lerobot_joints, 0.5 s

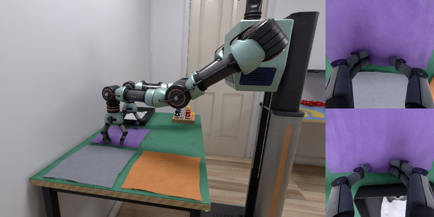R joints 47 -13 45 -9 -93 11, 634 -108 18, 0 0 -100, 100 -2 0, 50, tips 0 -34 145, 12 33 147, -12 33 147. L joints 48 -14 42 -9 -91 9, 637 100 18, 0 0 -100, -100 2 0, 50, tips 0 34 145, 12 -33 146, -12 -33 146. Torso joints 669. Base. Camera 277 850 386, 16 -96 -24, -98 -17 2
{"right_j1.pos": 47.0, "right_j2.pos": -13.4, "right_j3.pos": 45.3, "right_j4.pos": -9.3, "right_j5.pos": -92.9, "right_j6.pos": 10.6, "right_grip.pos": 40, "right_thumb_x.pos": 0.0, "right_thumb_y.pos": -33.9, "right_thumb_z.pos": 145.2, "right_index_x.pos": 11.5, "right_index_y.pos": 32.8, "right_index_z.pos": 146.6, "right_middle_x.pos": -11.5, "right_middle_y.pos": 33.3, "right_middle_z.pos": 146.8, "left_j1.pos": 48.5, "left_j2.pos": -13.8, "left_j3.pos": 42.5, "left_j4.pos": -9.0, "left_j5.pos": -91.4, "left_j6.pos": 8.9, "left_grip.pos": 39, "left_thumb_x.pos": 0.0, "left_thumb_y.pos": 33.9, "left_thumb_z.pos": 145.2, "left_index_x.pos": 11.5, "left_index_y.pos": -33.0, "left_index_z.pos": 146.4, "left_middle_x.pos": -11.5, "left_middle_y.pos": -32.8, "left_middle_z.pos": 146.4, "t1.pos": 668.6, "forward.pos": 0.0, "left.pos": 0.0, "turn_left.pos": 0.0}

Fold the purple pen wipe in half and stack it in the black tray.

{"right_j1.pos": 47.4, "right_j2.pos": -13.4, "right_j3.pos": 43.3, "right_j4.pos": -9.4, "right_j5.pos": -91.2, "right_j6.pos": 10.9, "right_grip.pos": 40, "right_thumb_x.pos": 0.0, "right_thumb_y.pos": -34.0, "right_thumb_z.pos": 146.1, "right_index_x.pos": 11.5, "right_index_y.pos": 32.9, "right_index_z.pos": 146.6, "right_middle_x.pos": -11.5, "right_middle_y.pos": 33.4, "right_middle_z.pos": 146.7, "left_j1.pos": 49.5, "left_j2.pos": -13.8, "left_j3.pos": 39.4, "left_j4.pos": -9.0, "left_j5.pos": -89.8, "left_j6.pos": 9.4, "left_grip.pos": 40, "left_thumb_x.pos": 0.0, "left_thumb_y.pos": 34.8, "left_thumb_z.pos": 146.1, "left_index_x.pos": 11.5, "left_index_y.pos": -33.4, "left_index_z.pos": 146.4, "left_middle_x.pos": -11.5, "left_middle_y.pos": -33.2, "left_middle_z.pos": 146.5, "t1.pos": 668.1, "forward.pos": 0.0, "left.pos": -0.1, "turn_left.pos": 0.0}
